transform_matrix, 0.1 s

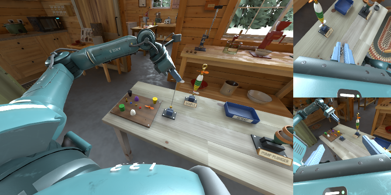R 288 -308 364, 54 79 -28, 83 -56 3, 110. L 512 97 248, 31 -62 -72, -89 -45 0, 11. Base. Head 28 41. Camera 104 39 472, 66 35 -66, 47 -88 0
right matrix: 0.132 0.828 0.544 0.288 0.252 -0.559 0.790 -0.308 0.959 0.033 -0.282 0.364; gripper: 0.110
left matrix: 0.322 -0.895 0.309 0.512 -0.645 -0.446 -0.620 0.097 0.692 0.000 -0.721 0.248; gripper: 0.011
base: 0.000 0.000 0.000
head: 0.488 0.722

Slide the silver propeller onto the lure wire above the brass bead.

right matrix: 0.132 0.828 0.545 0.288 0.252 -0.559 0.790 -0.308 0.959 0.033 -0.283 0.363
left matrix: 0.322 -0.895 0.309 0.512 -0.645 -0.447 -0.619 0.097 0.692 0.000 -0.721 0.236; gripper: 0.000
head: 0.486 0.721
